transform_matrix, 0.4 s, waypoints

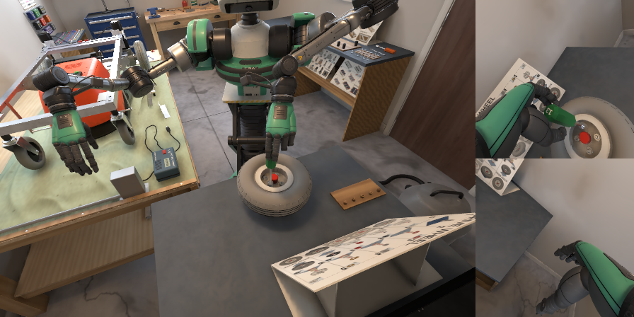R 584 -436 281, 0 0 -100, 89 46 0, 95, tips 15 -8 124, 21 102 126, 4 102 125, -12 103 122, -27 100 104. L 528 80 258, 0 -1 -100, -100 9 0, 39, tips 15 -20 125, 24 -74 126, 6 -74 125, -10 -40 66, -22 -39 59. Base. Camera 1016 50 690, -72 -11 -69, -8 99 -7
right matrix: -0.461 0.887 0.002 0.584 0.887 0.461 0.003 -0.436 0.001 0.003 -1.000 0.281; gripper: 0.095; thumb: 0.015 -0.008 0.124; index: 0.021 0.102 0.126; middle: 0.004 0.102 0.125; ring: -0.012 0.103 0.122; little: -0.027 0.100 0.104
left matrix: -0.090 -0.996 0.000 0.528 -0.996 0.090 -0.012 0.080 0.012 -0.002 -1.000 0.258; gripper: 0.039; thumb: 0.015 -0.020 0.125; index: 0.024 -0.074 0.126; middle: 0.006 -0.074 0.125; ring: -0.010 -0.040 0.066; little: -0.022 -0.039 0.059
base: 0.000 0.000 0.000

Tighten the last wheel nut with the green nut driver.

right matrix: -0.462 0.887 0.002 0.584 0.887 0.462 0.003 -0.436 0.002 0.003 -1.000 0.281; thumb: 0.015 -0.009 0.124; index: 0.021 0.102 0.125; little: -0.028 0.102 0.104
left matrix: 0.702 -0.712 0.006 0.528 -0.712 -0.702 -0.013 0.079 0.013 0.004 -1.000 0.257; index: 0.024 -0.075 0.125; little: -0.022 -0.039 0.060
